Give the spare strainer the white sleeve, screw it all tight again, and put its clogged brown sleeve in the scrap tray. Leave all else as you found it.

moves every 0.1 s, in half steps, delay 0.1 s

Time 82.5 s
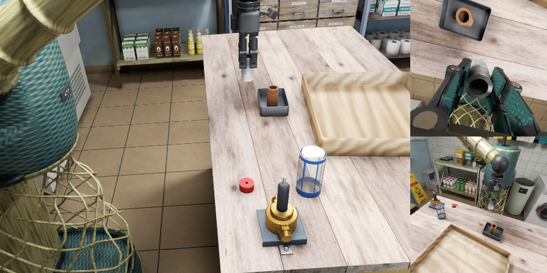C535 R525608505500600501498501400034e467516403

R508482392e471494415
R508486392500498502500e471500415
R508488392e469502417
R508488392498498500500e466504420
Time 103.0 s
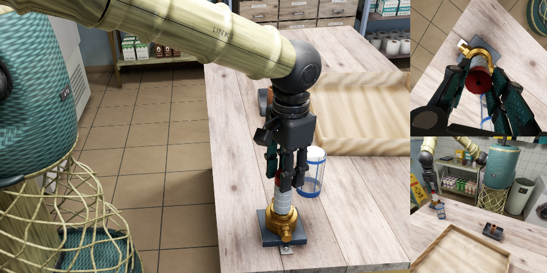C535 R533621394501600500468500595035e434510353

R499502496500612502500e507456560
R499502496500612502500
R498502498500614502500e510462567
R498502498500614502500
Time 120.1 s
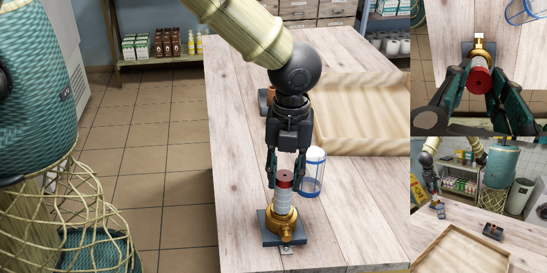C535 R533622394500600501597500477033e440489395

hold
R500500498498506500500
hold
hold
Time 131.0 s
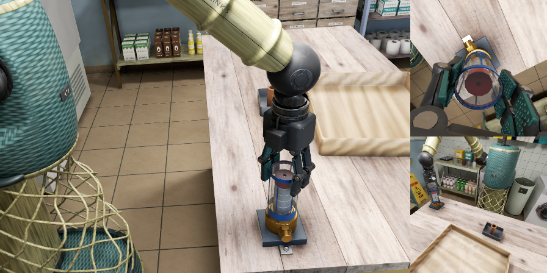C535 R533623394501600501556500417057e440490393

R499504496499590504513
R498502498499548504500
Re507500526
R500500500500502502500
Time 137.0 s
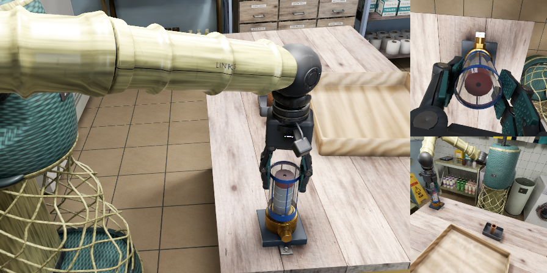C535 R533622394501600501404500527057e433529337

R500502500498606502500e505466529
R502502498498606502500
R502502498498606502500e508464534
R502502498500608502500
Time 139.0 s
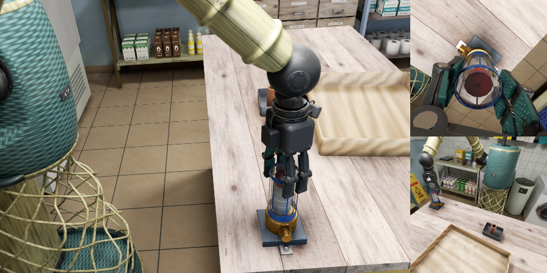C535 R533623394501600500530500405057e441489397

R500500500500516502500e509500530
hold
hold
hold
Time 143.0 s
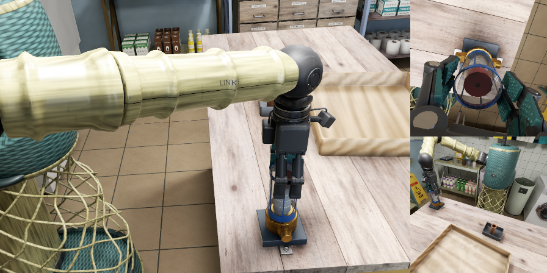C535 R533623393500600500501500400067e434542331

hold
hold
hold
R500500500498544500500e500496502
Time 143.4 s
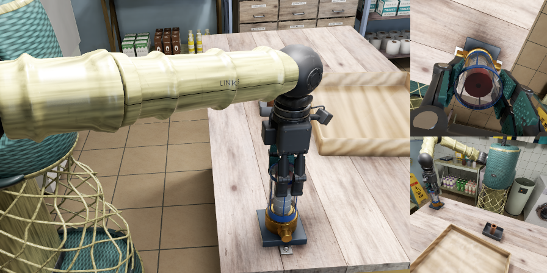C535 R533623394500600500507501400056e434542331

R500500500498586500500
R498500500498602500500
R498502500498604500500e500476512
R498502500498604502500
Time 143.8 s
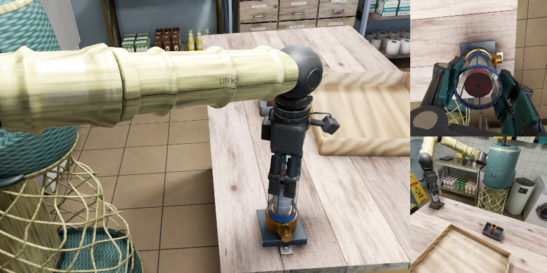C535 R533623394500600501450501414056e433538332

R500502500498604502500e501476514
R500502500498604502500
R500502500498604502500e503472517
R500502500498602502500
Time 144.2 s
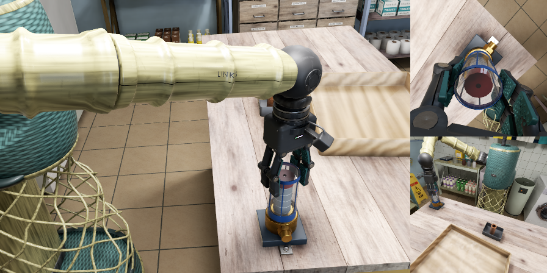C535 R533623394501600501406501465056e433534334

R500502500498602502500e504470521
R500502500498602502500
R500502500498602502500e505470525
R500502500497604504500
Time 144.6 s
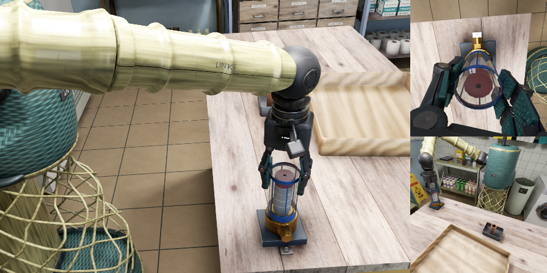C535 R533623394501600501413501549056e433526339

R500502500500604502500e507466530
R502502498500602502500
R502502498500602502500e508466534
R502502498500602502500
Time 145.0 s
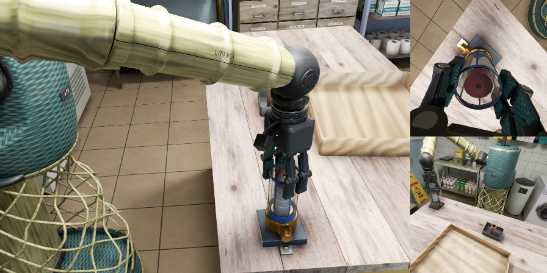C535 R533623394501600500463500593056e433520344

R502502498500602502500e507464538
R502502498500602502500
R502502498500602502500e508462546
R502502498500604502500
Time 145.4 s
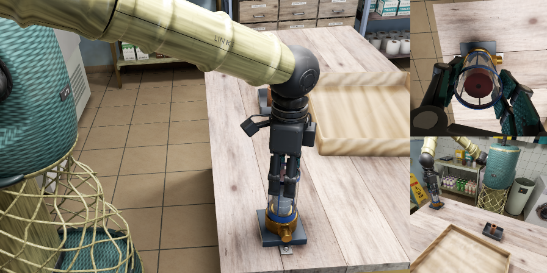C535 R533624394501600500539500592056e434511352

R500502498500604502500e509462552
R500502498500602500500
R500502498500602500500e509462561
R500502498500604500500
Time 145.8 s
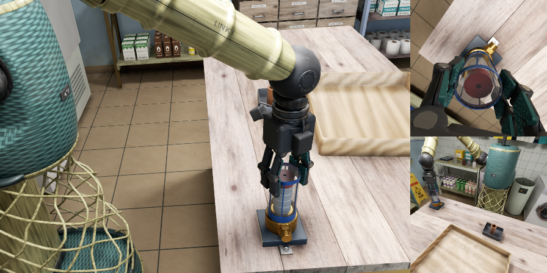C535 R533624394500600500592500539056e436503364

R500502498498598500500e510466567
R500500500500490500500
hold
hold
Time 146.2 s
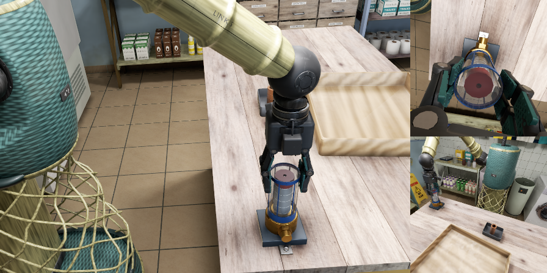C535 R533624394501600500600499502057e437499370

hold
hold
R500502500502514500500
R500502500502532500500
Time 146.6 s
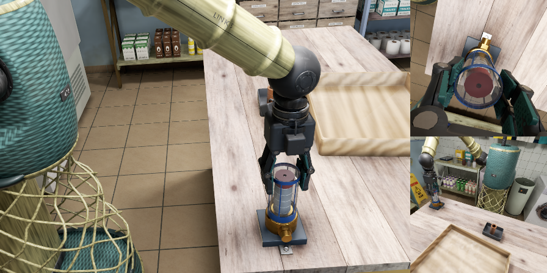C535 R533624394501600500599499510057e436499369

R500502500500542500500e506490521
R500502500500542500500
R500502500502534500500
hold
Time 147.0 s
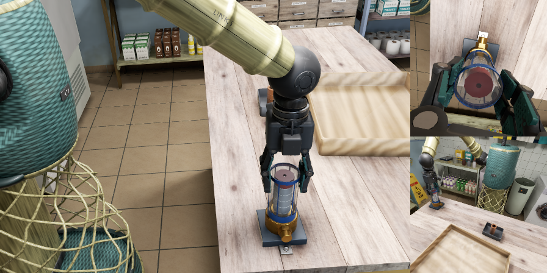C535 R533624394501600500600499492057e437497373

hold
R502502500500522500515
R502502500500520500500
hold
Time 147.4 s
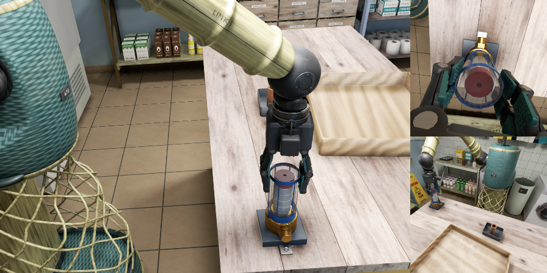C535 R533624393501600500599499488060e437497373

hold
hold
hold
hold
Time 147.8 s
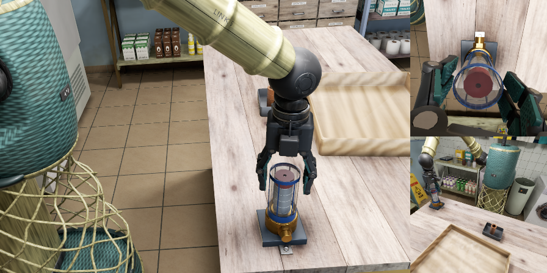C535 R533624394501600500598500481072e438497374

hold
R500466502500500500528
R498434502500500502500
R488408508e458468498
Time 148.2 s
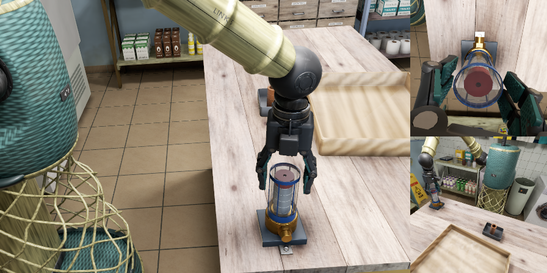C535 R533622393500600500598500481078e436496375

R477404514
R467424516
R460452519
R473478513
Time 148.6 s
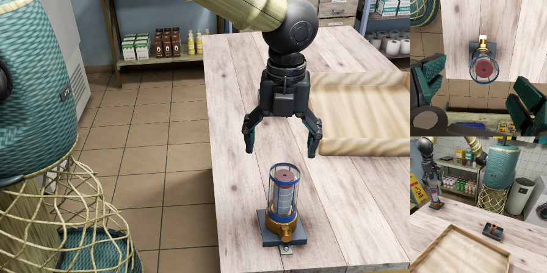C535 R529603396500600500598500481100e426487376

hold
R500502500
R502502502502500500500
R500498502
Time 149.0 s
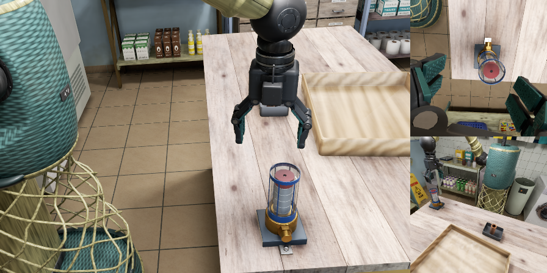C535 R525601397500600500598500481100e423485376

hold
hold
hold
hold
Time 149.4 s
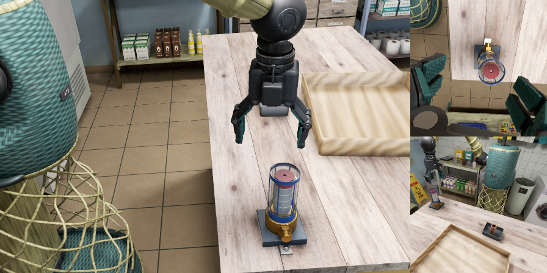C535 R525600397500600501598500481100e422485376

hold
R500500502
hold
hold
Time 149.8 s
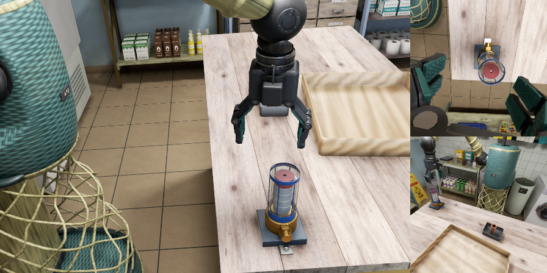C535 R525600397500600501598500480100e423485376

hold
hold
hold
hold
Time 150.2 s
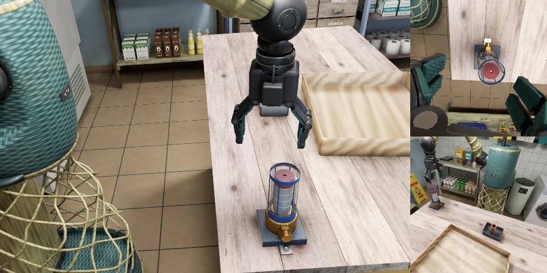C535 R525601397500600501598500481100e423485376

done
